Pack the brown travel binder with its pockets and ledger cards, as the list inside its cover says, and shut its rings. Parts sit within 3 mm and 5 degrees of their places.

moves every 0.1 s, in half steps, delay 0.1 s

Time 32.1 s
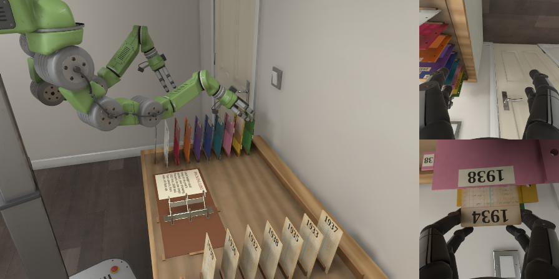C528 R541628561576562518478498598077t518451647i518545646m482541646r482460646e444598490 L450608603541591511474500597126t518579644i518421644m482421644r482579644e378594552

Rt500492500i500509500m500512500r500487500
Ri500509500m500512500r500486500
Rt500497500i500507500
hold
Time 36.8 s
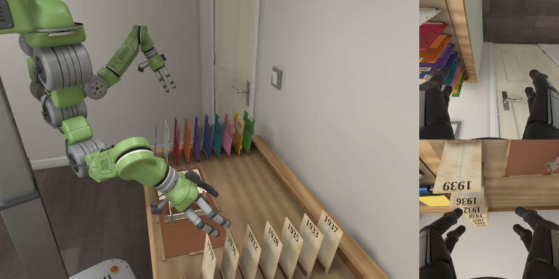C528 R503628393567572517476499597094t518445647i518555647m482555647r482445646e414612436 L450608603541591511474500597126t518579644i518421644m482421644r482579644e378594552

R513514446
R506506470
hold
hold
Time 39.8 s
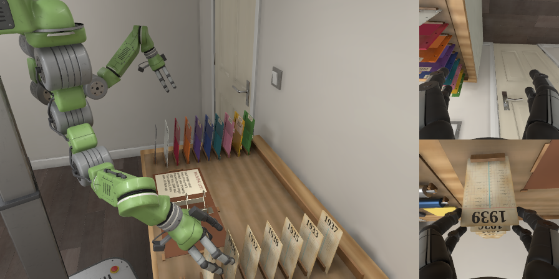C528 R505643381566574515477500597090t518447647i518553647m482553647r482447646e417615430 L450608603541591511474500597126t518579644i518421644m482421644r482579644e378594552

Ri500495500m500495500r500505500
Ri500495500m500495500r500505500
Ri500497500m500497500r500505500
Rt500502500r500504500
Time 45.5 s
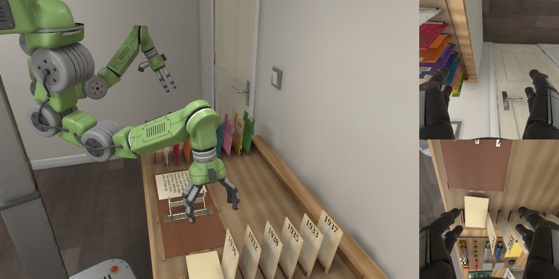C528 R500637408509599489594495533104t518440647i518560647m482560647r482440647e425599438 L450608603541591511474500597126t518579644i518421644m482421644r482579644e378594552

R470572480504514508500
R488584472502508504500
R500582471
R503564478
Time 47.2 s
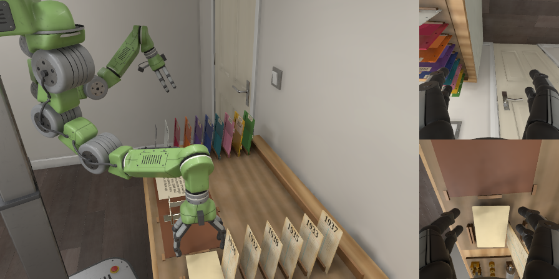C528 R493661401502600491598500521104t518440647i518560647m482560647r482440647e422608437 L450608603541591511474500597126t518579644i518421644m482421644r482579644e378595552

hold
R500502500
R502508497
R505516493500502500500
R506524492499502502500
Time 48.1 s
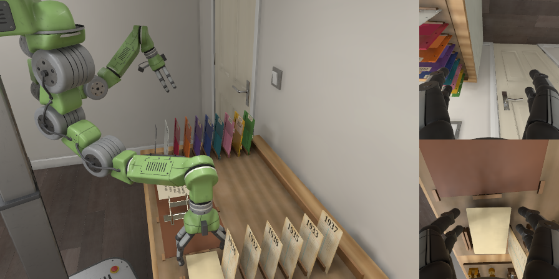C528 R495668399500600491598501520104t518440647i518560647m482560647r482440647e424610436 L450608603541591511474500597126t518579644i518421644m482421644r482579644e378595552

R498520496
R497518498
R498512499
R498508499
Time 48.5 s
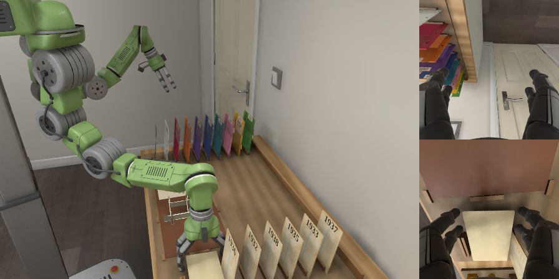C528 R495673398500600491598501520104t518440647i518560647m482560647r482440647e424612436 L450608603541591511474500597126t518579644i518421644m482421644r482579644e378595552

hold
R498502499
hold
hold
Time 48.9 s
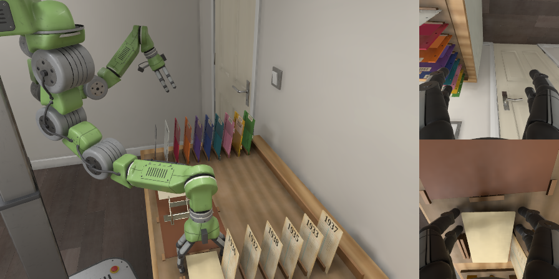C528 R495674398501600491598501520104t518440647i518560647m482560647r482440647e424612436 L450608603541591511474500597126t518579644i518421644m482421644r482579644e378595552

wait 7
Rt500503500i500499500m500499500r500501500
Rt500508500i500493500m500493500r500507500
Rt500512500i500488500m500489500r500512500
Ri500487500m500489500r500512500
Rt500506500i500487501m500489500r500512500
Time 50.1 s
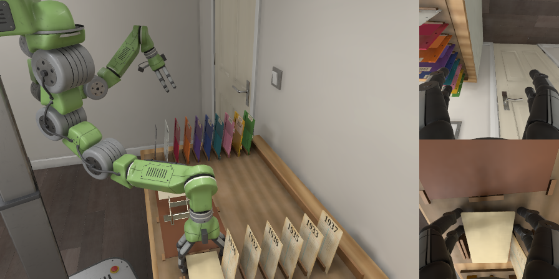C528 R495674398501600491598501520093t518448647i518557646m482554647r482446647e424612436 L450608603541591511474500597126t518579644i518421644m482421644r482579644e378595552

Rt500503500i500488501m500490500r500505500
Rt500503500i500494501m500502500r500498500
Rt500505500i500495500m500506500
Rt500501500i500495500
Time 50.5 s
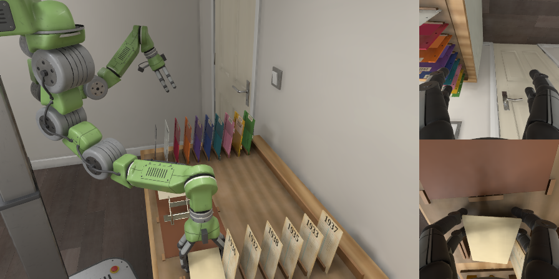C528 R495673398501600491598500520077t518454647i518547647m482545647r482454647e424612436 L450608603541591511474500597126t518579644i518421644m482421644r482579644e378595552

Rt500496500
Rt500501500i500497500m500497500r500503500
Rt500504500i500495500m500494500r500505500
hold
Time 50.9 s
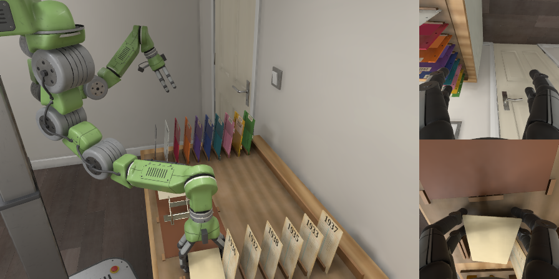C528 R495674398501600491598500520077t518454647i518547646m482550647r482451647e424612436 L450608603541591511474500597126t518579644i518421644m482421644r482579644e378595552

Rt500504500r500504500
Ri500494501m500497500r500503500
Rt500503500
hold
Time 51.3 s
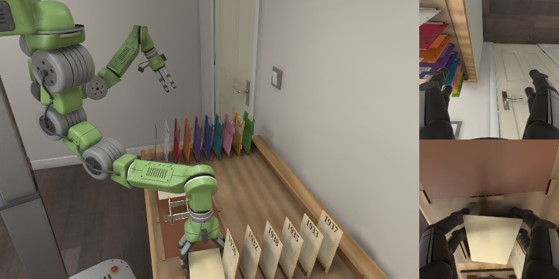C528 R495674398501600491598500520073t518457647i518546646m482545647r482456647e424612436 L450608603541591511474500597126t518579644i518421644m482421644r482579644e378595552

Ri500494500
R496500499
R494498501
R493494503
R493488503
R492486502
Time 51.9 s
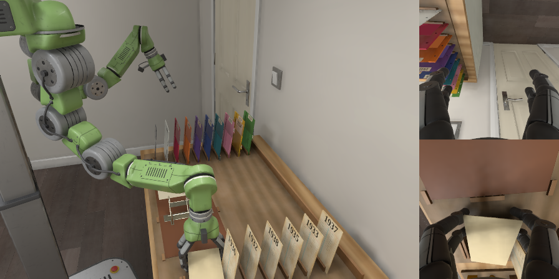C528 R495673398501600491598501520070t518458647i518544646m482545647r482456647e424612436 L450608603540591511474500597126t518579644i518421644m482421644r482579644e378595552

R491486503
R493488503
R494492501i500499500m500497500r500502500
Ri500499500
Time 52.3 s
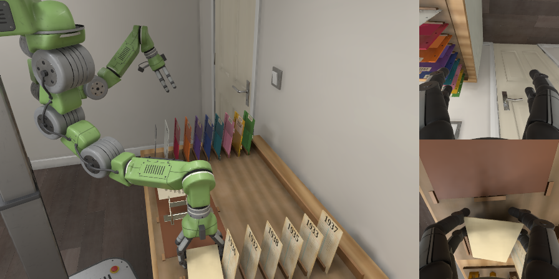C528 R493671399501600491598501520067t518459647i518542646m482545647r482456647e423611437 L450608603541591511474500597126t518579644i518421644m482421644r482579644e378595552

hold
Rm500498500
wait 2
R496498499
R491496499500498500500
R483496496500492500500
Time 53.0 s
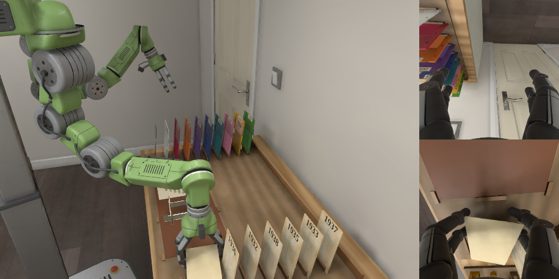C528 R493670399501600491598501520066t518459647i518541646m482545647r482456647e423611437 L450608603541591511474500597126t518579644i518421644m482421644r482579644e378595552

R476496493500488500500
R471498490500488500500
R469498489500486500500
R472502491500488500500
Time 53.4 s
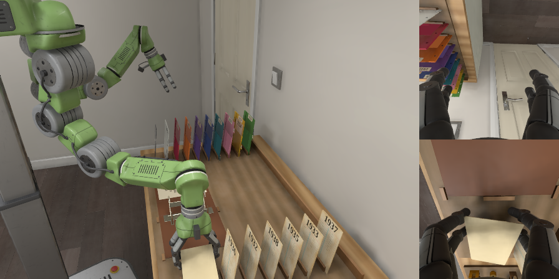C528 R489670397501600491596501526066t518459647i518541646m482545647r482456647e419612438 L450608603541591511474500597126t518579644i518421644m482421644r482579644e378595552

R478506493500492500500
R488512497
R494514498500498500500
R498512499
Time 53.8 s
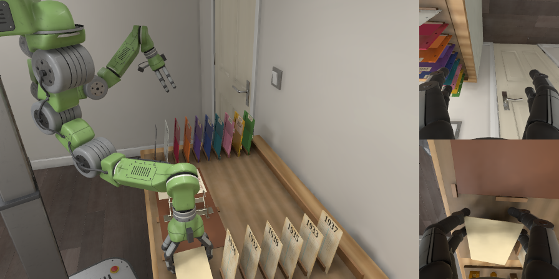C528 R485671396502600491595501533066t518459647i518541646m482545647r482456647e416613439 L450608603541591511474500597126t518579644i518421644m482421644r482579644e378595552

R498508499
hold
hold
hold
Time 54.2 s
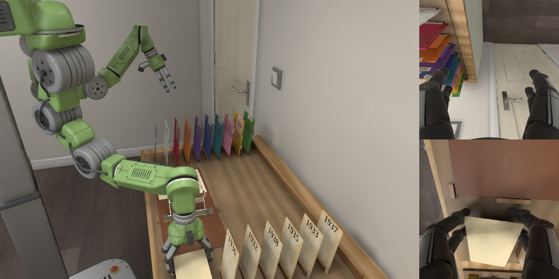C528 R485673396502600491594501533066t518459647i518541646m482545647r482457647e416613439 L450608603541591511474500597126t518579644i518421644m482421644r482579644e378595552

Rm500499500r500501500
Rt500501500m500499500r500501500
Rt500499500i500501500m500501500r500499500
Rt500498500i500502500m500502500r500498500
Rt500497500i500503500m500503500r500497500
Rt500497500i500504500m500503500r500497500
Rt500492500i500508500m500507500r500493500
Rt500487500i500513500m500512500r500488500
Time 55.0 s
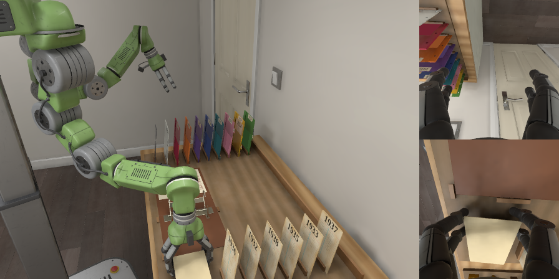C528 R485673396502600491594501533073t518455647i518545646m482548647r482454647e416613439 L450608603541591511474500597126t518579644i518421644m482421644r482579644e378595552

Rt500487500i500513500m500512500r500488500
Rm500506500
hold
hold
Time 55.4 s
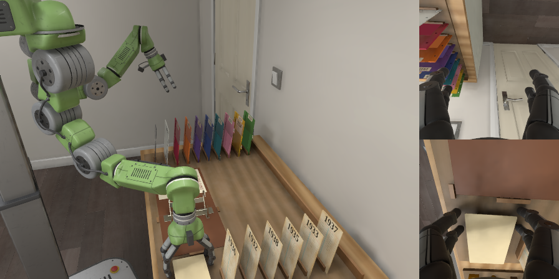C528 R485673396502600491594501533100t518442647i518558647m482559647r482441647e416613439 L450608603541591511474500597126t518579644i518421644m482421644r482579644e378595552

hold
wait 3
R499498497502502501500
R499498494504504501500
R502498489507508500500
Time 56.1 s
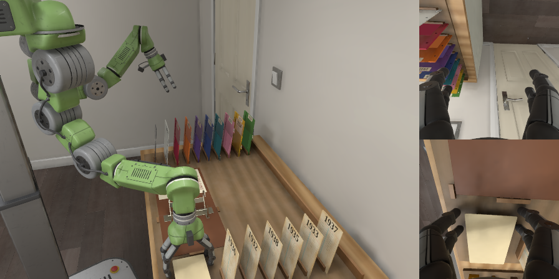C528 R485673396501600492595501533101t518441647i518559647m482559647r482441647e417613439 L450608603541591511474500597126t518579644i518421644m482421644r482579644e378595552

R504500483509510501500
R507498476509510501500
R506498470509508501500
R506498466
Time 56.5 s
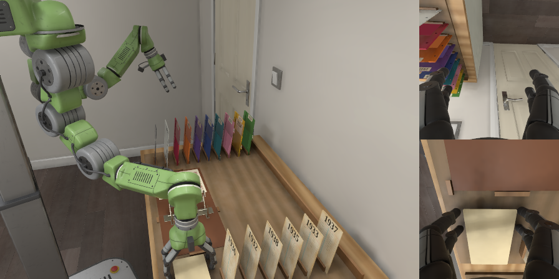C528 R486673393500600497596500527101t518441647i518559647m482559647r482441647e420612435 L450608603541591511474500597126t518579644i518421644m482421644r482579644e378595552

R506498463502502501500
R508498464
R507498468
R503500478
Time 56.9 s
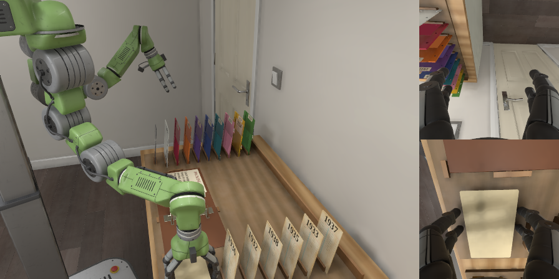C528 R488673385500600500597500524101t518441647i518559647m482559647r482441647e425611430 L450608603541591511474500597126t518579644i518421644m482421644r482579644e378595552

R500498486
hold
R498498499
hold
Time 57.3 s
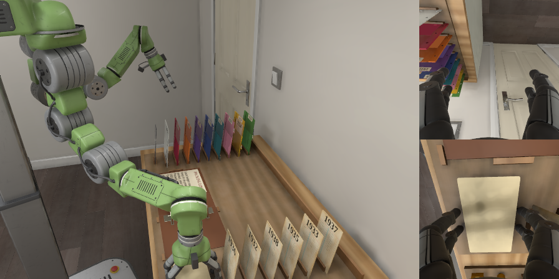C528 R489673382500600500597500524101t518441647i518559647m482559647r482441647e427610428 L450608602541591511474500597126t518579644i518421644m482421644r482579644e378595552

hold
Rt500505500i500497500m500498500r500502500
Rt500510500i500491500m500492500r500508500
Rt500513500i500488500m500488500r500511500
Rt500508500i500488500m500488500r500511500
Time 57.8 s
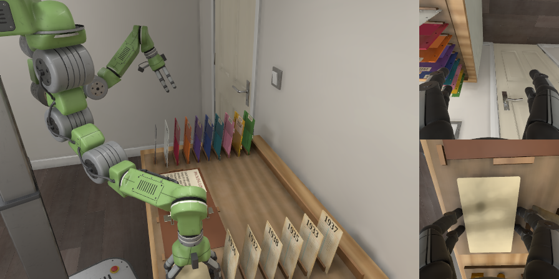C528 R489673382500600500597500524089t518448647i518553647m482555647r482446647e427611428 L450608603541591511474500597126t518579644i518421644m482421644r482579644e378595552

Rt500502500i500496500m500488500r500511500
Rt500495500i500496500m500497500r500503500
Rt500496500i500496500m500498500r500502500
Rm500499500
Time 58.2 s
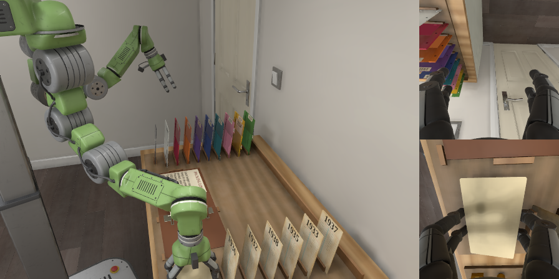C528 R489673382500600500597500524079t518450647i518546646m482545647r482454647e427611428 L450608603541591511474500597126t518579644i518421644m482421644r482579644e378595552

Rt500504500i500494500m500495500r500505500
Rt500504500
Ri500495500
hold
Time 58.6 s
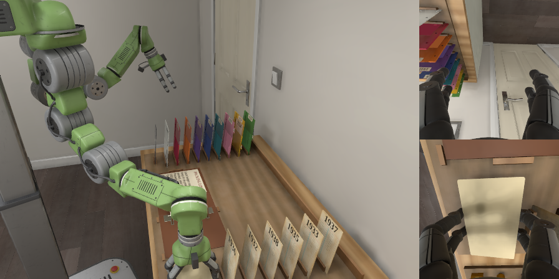C528 R489673382500600500597500524075t518452647i518543647m482544647r482456647e427611428 L450608603540591511474500597126t518579644i518421644m482421644r482579644e378595552

hold
R497498501
hold
R497496501
R497492501
R497484501
R497480501
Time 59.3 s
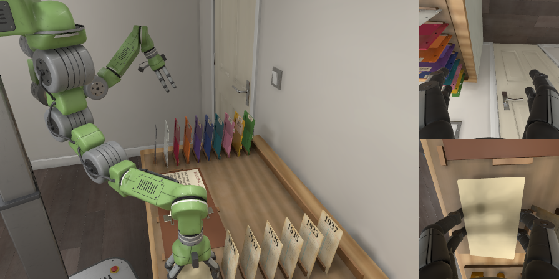C528 R489672382500600500597500524075t518452647i518543647m482544647r482456647e427610428 L450608602540591511474500597126t518579644i518421644m482421644r482579644e378595552

R497478501
R498480499
R498484499r500504500
R498490499
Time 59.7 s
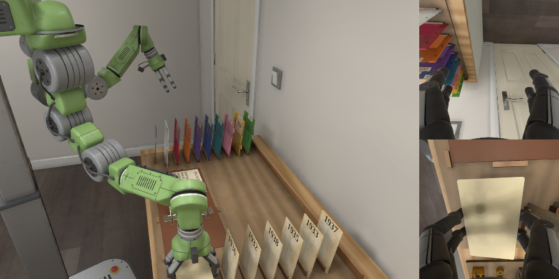C528 R489669382500600500597500524074t518452647i518542646m482543647r482456647e427609428 L450608603541591511474500597126t518579644i518421644m482421644r482579644e378595552

hold
R497498501
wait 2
R495494507 Lt500491503i500503502m500503502r500497502
R492488516 Lt500485503i500508503m500508503r500492503
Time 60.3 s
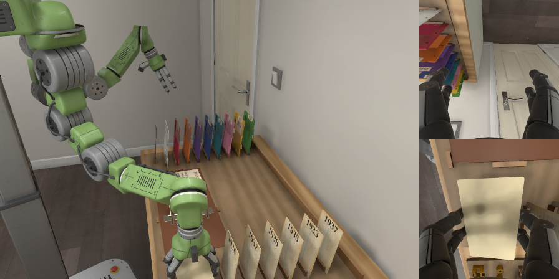C528 R489668382500600500597500524074t518452647i518542646m482543647r482456647e427609428 L450608603540591511474500597126t518579644i518421644m482421644r482579644e378595552

R487478530503500499500 Lt500486502i500512503m500512503r500488503
R482470544504500501500 Lt500495500i500511501m500511501r500489501
R482462562512500503500 Lt500501499i500511500m500511500r500489500
R482460580520500506500 Lt500502500i500512500m500512500r500489500
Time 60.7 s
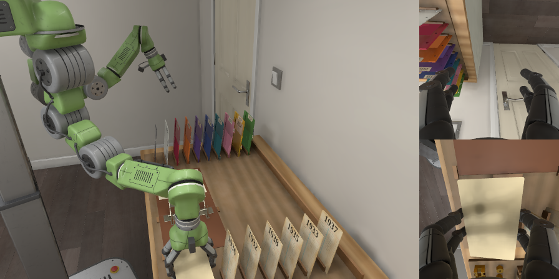C528 R487664388500600501597500524074t518452647i518542646m482543647r482456647e424607432 L450608602540591511474500597116t518564647i518432647m482432647r482567647e378595552

R487458590527500506500 Lt500496500i500512500m500512500r500488500
R495460596532500507500e498468511 Lt500491500i500505500m500505500r500495500
R506466598533498505500e505480506 Lt500490500i500504500m500504500r500496500
R517472599532498503500 Lt500494500
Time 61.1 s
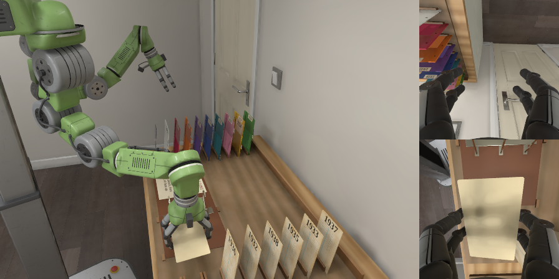C528 R485655406496598517597500524074t518452647i518542646m482543647r482456647e421601435 L450608603540591511474500597100t518561647i518445647m482445647r482555647e378595552

R532480599533498498500e515490503 L500498490498504499500t500495501i500516500m500516500r500484500
R539482599532498495500e519502501 L501494477499510497500t500501500i500501500m500501500r500499500
R541484600532496495500e521504502 L505488457499518494500t500499500i500499500m500499500r500501500
R538482601531496497500e519500504 L509484441497526491500t500498500i500493500m500493500r500506500
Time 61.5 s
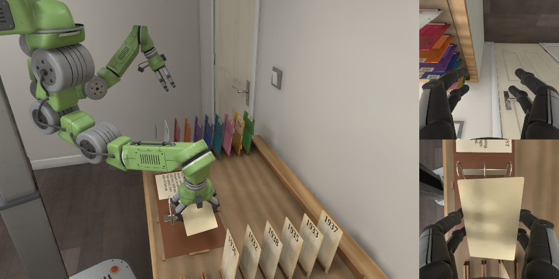C528 R491651427496592538597494525074t518452647i518542646m482543647r482456647e423599436 L451608601542590510477500597085t518554647i518454647m482454647r482546647e378595552

R531478601533496498500 L510482429495532489500t500498500r500503500
R522476602533496501500 L511480423495534489500
R516474605533496501500 L512478421495536489500
R512472607535496502500 L514480420495536489500
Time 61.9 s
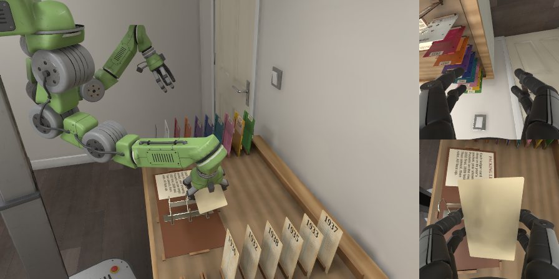C528 R497647449495582557596488527074t518452647i518542646m482543647r482456647e427599437 L453604586548587498498503600090t518553647i518448647m482448647r482552647e376596548

R503470606535494505500e510504510 L512480421496536488500
R493468602536494508500e509512511 L514480420495536489500
R485468601537492510500e507510512 L514480420495536489500
R477466598537492513500e504502512 L514480420493536488500
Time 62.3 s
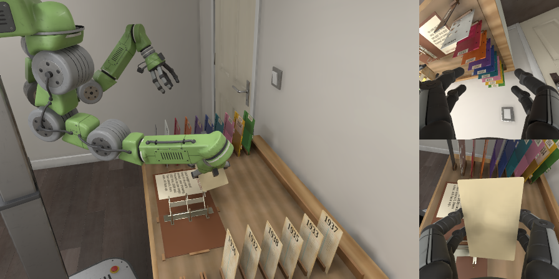C528 R498640471490566574595485527074t518452647i518542646m482543647r482456647e429599440 L457600569553583483524505597090t518553647i518447647m482447647r482552647e376596545

R469468592536490515500e501500513 L512480421495536487500
R461468585535490516500e498504513 L512480421495536489500
R453470577535488519500 L514480420495536489500
R448470569534488518500 L514480420495534489500
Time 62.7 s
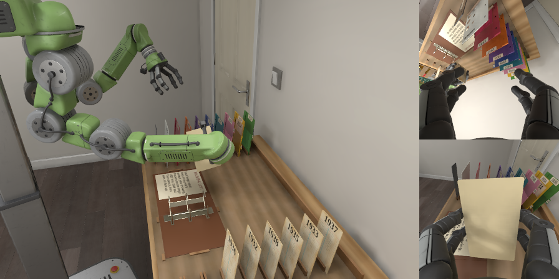C528 R492633491478545587595487530074t518452647i518542646m482543647r482456647e429600443 L460596552552578467548505587090t518553647i518447647m482447647r482552647e377596542

R446470562533486520500 L514480420495534487500
R443470555531486521500 L514480422495536487500e528508495
R441472547529484522500 L512480429495534489500
R440474539526484522500 L511484435496530492500
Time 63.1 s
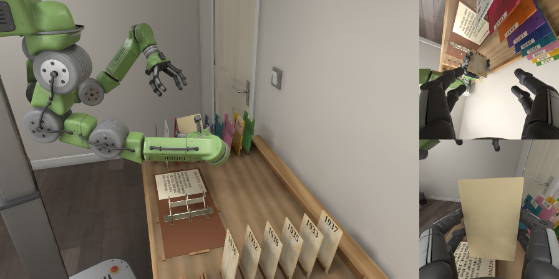C528 R481626504465521591593493537074t518452647i518542646m482543647r482456647e427600445 L464592535548573451569502572090t518553647i518447647m482447647r482552647e381597540

R441476533524484521500 L507486451497522493500
R445480528523486520500 L504492469499514494500
R457482521516488516500 L500494486
R472488512510492510500
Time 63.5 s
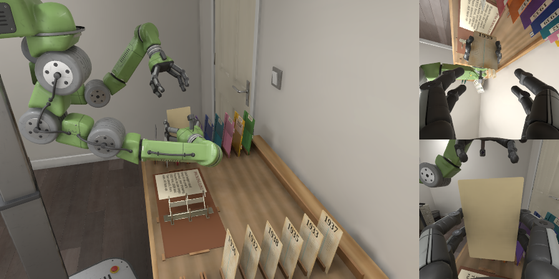C528 R469621512454499589589500546074t518452647i518542646m482543647r482456647e424601447 L466589524542570443580500560090t518553647i518447647m482447647r482552647e387598540

R487494505507496505500
hold
hold
R497498501503500492500
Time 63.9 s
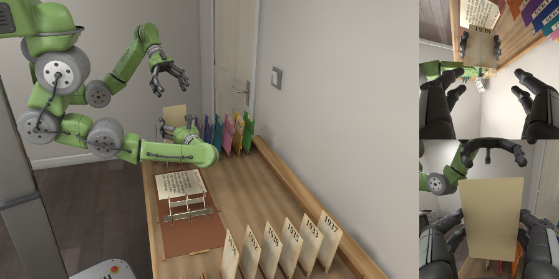C528 R466619514451492587587502549074t518452647i518542646m482543647r482456647e424601447 L466589523543570442581500559090t518553647i518447647m482447647r482552647e387598540

R497498501510502482500
R497498501518504466500
R497500501526504455500
R496500499530504445500
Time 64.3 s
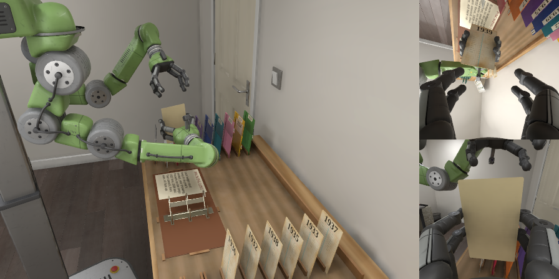C528 R466619514451492587587488548074t518452647i518542646m482543647r482457647e423602447 L466589523543570442581500559090t518553647i518447647m482447647r482552647e387598540

R498500499533506440500
R498498499534506439500
R497498501534504439500
R497498501533504438500
